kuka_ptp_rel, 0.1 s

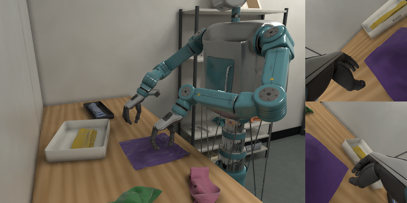R joints 49 34 -65 101 21 -73 62, 516 -147 103, 0 0 -100, 100 0 0, 15, tips 15 32 125, 21 62 126, 4 62 125. L joints 49 37 -70 108 20 -75 68, 485 147 102, 0 0 -100, -100 0 0, 43, tips 14 -18 124, 21 -76 126, 4 -76 125. Torso joints 367. Base. Camera 839 913 532, -36 -89 -29, -92 38 -2

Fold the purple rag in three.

R: PTP_REL {A1 -0.52, A2 -0.49, A3 -0.29, A4 -0.70, A5 -0.77, A6 0.56, A7 0.31}
R: GRIP(20.2)
R: SET_thumb({thumb_x -0.1, thumb_y -3.1, thumb_z -0.2})
R: SET_index({index_x 0.0, index_y 3.1, index_z -0.2})
R: SET_middle({middle_x 0.0, middle_y 2.4, middle_z 0.0})
L: PTP_REL {A1 -0.09, A2 -1.50, A3 -0.28, A4 -1.90, A5 -0.63, A6 0.52, A7 0.00}
L: GRIP(43.0)
